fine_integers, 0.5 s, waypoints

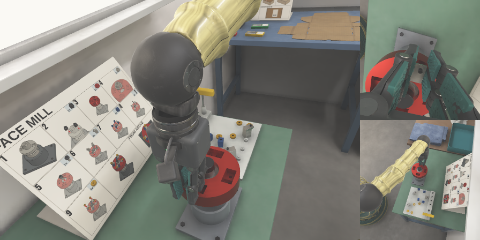R 763 194 170, 0 -1 -100, 98 -20 1, 17. Base. Camera 658 434 522, 30 -73 -61, -95 -28 -14
76327,19365,17009,24271,19820,-20,1742,0,0,0

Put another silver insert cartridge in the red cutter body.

76349,19350,16887,24263,19814,-16,3242,-1,2,2
